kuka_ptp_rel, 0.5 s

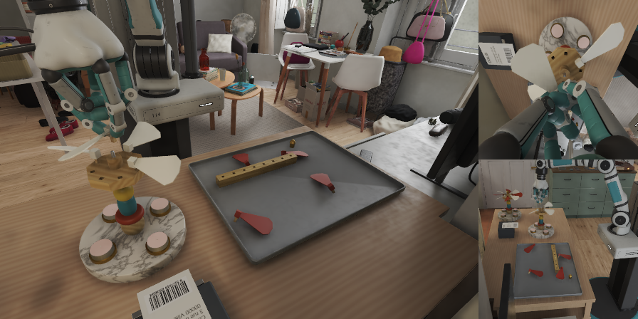R joints 27 19 83 7 78 -154, 571 -227 256, 7 11 -99, -58 81 5, 25, tips 0 29 98, 12 -3 147, 5 -15 115, -4 -17 114, -12 -4 147. Torso joints 580. Base. Camera 959 -259 431, -68 47 -56, 55 83 3

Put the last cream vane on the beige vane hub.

PTP_REL {A1 2.00, A2 3.35, A3 0.77, A4 0.02, A5 -5.66, A6 -8.12}
GRIP(30.9)
